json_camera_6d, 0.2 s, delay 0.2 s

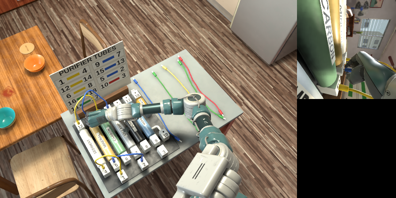R -298 91 1369, -60 -18 78, -73 51 -44, 0, tips 4 42 120, 15 68 127, 7 45 62, -10 43 56, -22 41 51. Base. Camera 2092, -1 -50 -87
{"arm": {"position": [-0.298, 0.091, 1.369], "rotation": [0.320, 0.838, 0.443, -0.735, 0.515, -0.442], "gripper": 0.000, "thumb": [0.004, 0.042, 0.120], "index": [0.015, 0.068, 0.127], "middle": [0.007, 0.045, 0.062], "ring": [-0.010, 0.043, 0.056], "little": [-0.022, 0.041, 0.051]}, "base": [0.000, 0.000, 0.000]}

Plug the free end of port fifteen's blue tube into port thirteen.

{"arm": {"position": [-0.300, 0.088, 1.360], "rotation": [0.323, 0.836, 0.444, -0.733, 0.518, -0.442], "gripper": 0.014, "thumb": [0.017, 0.026, 0.124], "index": [0.015, 0.066, 0.125], "middle": [0.007, 0.044, 0.071], "ring": [-0.010, 0.041, 0.063], "little": [-0.021, 0.039, 0.057]}, "base": [0.000, 0.000, 0.002]}
